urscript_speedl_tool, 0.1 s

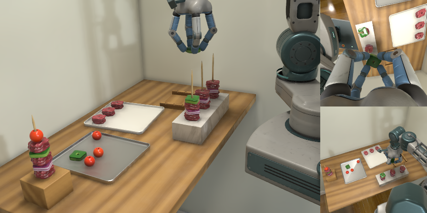R 83 252 1010, -1 100 0, -11 0 99, 36, tips 0 -28 157, 27 0 157, 0 28 157, -27 0 158. Base. Camera 507, -2 40 92, 100 5 0

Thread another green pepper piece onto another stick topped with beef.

speedl(in_tool([-0.163, 0.048, -0.038, 0.00, 0.00, 0.00]), a=5)
rq_move(221)
set_thumb([0.000, 0.000, 0.000])
set_index([0.000, 0.000, 0.000])
set_middle([0.000, 0.000, 0.000])
set_ring([0.000, 0.000, 0.000])
set_base([0.000, 0.000, 0.00])
